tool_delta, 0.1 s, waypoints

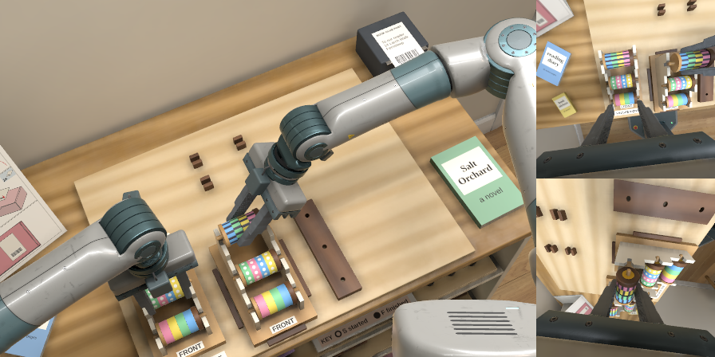R -107 1141 547, -47 85 -22, 41 0 -91, 40. L -221 1100 403, 1 100 0, 91 0 42, 54. Base. Camera 1279, -4 87 49, 100 5 0

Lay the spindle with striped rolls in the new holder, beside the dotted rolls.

R509500515499499499497 L500500500500500500500 B500500500
